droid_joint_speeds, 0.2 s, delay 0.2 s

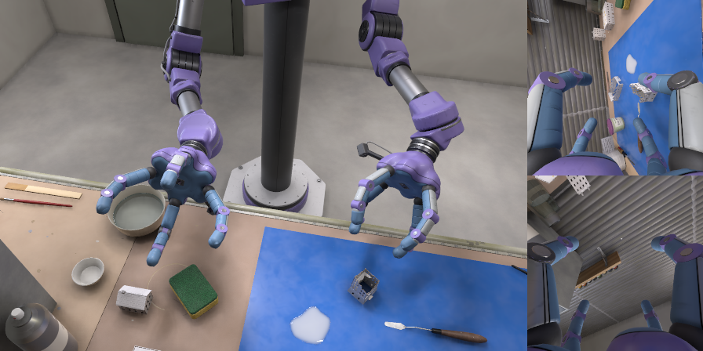R joints 18 19 88 -55 -28 68, 808 -506 248, 89 -41 20, -8 30 95, 170, tips 0 -95 179, 95 0 179, 0 95 179, -95 0 179. L joints 48 -16 50 55 -59 9, 878 -107 143, 59 -70 -39, -74 -28 -61, 116, tips 0 68 179, 68 0 179, 0 -68 179, -68 0 179. Camera 1225 -462 825, -62 20 -76, 29 96 2

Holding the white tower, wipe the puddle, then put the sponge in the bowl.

[0.28, -0.29, -0.21, 0.41, -0.76, 0.65, 0.13, 0.000, 0.000, 0.000, 0.000, 0.000, 0.000, 0.000, 0.000, 0.000, 0.000, 0.000, 0.000, -0.01, -0.01, -0.03, -0.01, 0.06, -0.09, 0.41, 0.000, 0.000, 0.000, 0.000, 0.000, 0.000, 0.000, 0.000, 0.000, 0.000, 0.000, 0.000]
